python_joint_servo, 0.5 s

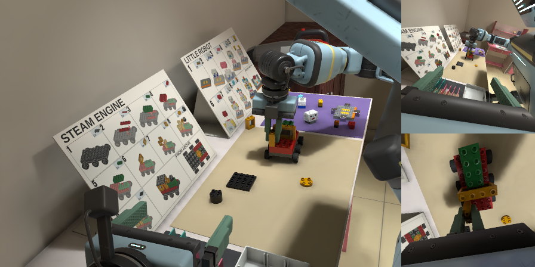R joints 114 53 -75 110 -95 97 -44, 508 -260 74, 5 1 -100, -98 -17 -5, 15. L joints 41 66 21 116 138 -75 132, 414 307 266, 18 -96 -23, -98 -19 0, 110. Torso joints 297. Base. Camera 182 586 577, 49 -73 -47, -85 -51 -10
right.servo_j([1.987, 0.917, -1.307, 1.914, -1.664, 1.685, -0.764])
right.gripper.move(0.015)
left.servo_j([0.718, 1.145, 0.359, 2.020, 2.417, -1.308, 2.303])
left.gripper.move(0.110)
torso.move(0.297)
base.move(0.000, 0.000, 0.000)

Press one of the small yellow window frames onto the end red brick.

right.servo_j([1.990, 0.915, -1.306, 1.914, -1.659, 1.696, -0.762])
right.gripper.move(0.030)
left.servo_j([0.719, 1.145, 0.359, 2.020, 2.418, -1.308, 2.304])
